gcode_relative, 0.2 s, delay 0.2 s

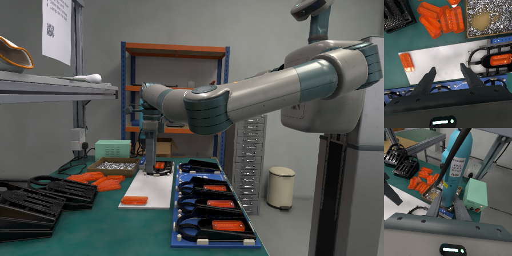R 707 -184 164, 76 28 -58, 35 -94 0, 36. L 643 42 76, 0 0 -100, 1 -100 0, 79. Base. Camera 531 885 328, -4 -99 -13, -100 3 4

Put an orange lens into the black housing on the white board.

T1 G91 G1 X-26.7 Y18.2 Z0.3 A0.0 B0.0 C0.0 S25.7
